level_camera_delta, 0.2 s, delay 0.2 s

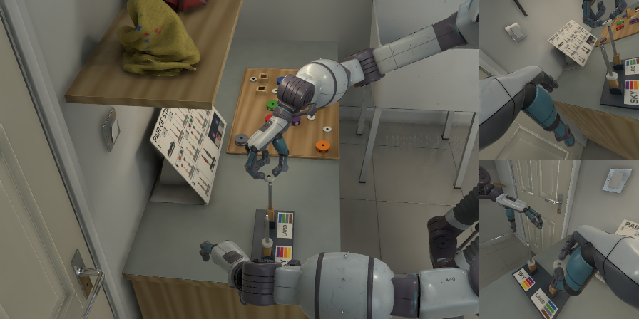R 39 1018 1045, 7 90 -43, -94 -9 -34, 11, tips 24 35 134, 26 77 136, 9 56 79. L -73 1076 760, -15 97 20, 57 25 -78, 119, tips 22 14 152, 30 -130 154, 6 -130 154. Base. Camera 1225, -3 67 74, 100 4 0

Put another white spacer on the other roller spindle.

R502529496500500500489t501505497i501494497m500500500 L500500500m500500500 B500500500
